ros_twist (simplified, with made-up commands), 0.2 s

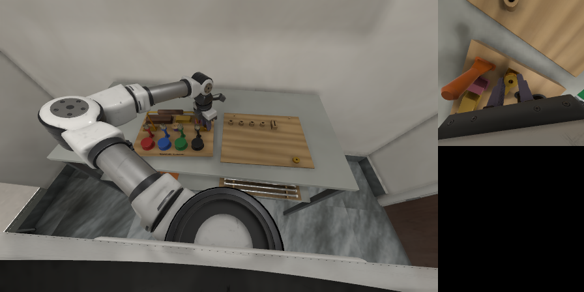R 714 97 66, 1 -1 -100, -71 -70 0, 26. Base. Head 4 56. Camera 241 5 598, 56 4 -83, 7 -100 0

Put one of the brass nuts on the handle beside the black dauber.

twist: {linear: {x: 0.002, y: 0.002, z: -0.002}, angular: {x: 0.00, y: 0.01, z: -0.54}}
gripper: {position: 0.020}
cmd_vel: {linear: {x: 0.000, y: 0.000}, angular: {z: 0.00}}
head: {pan: 0.00, tilt: 0.00}
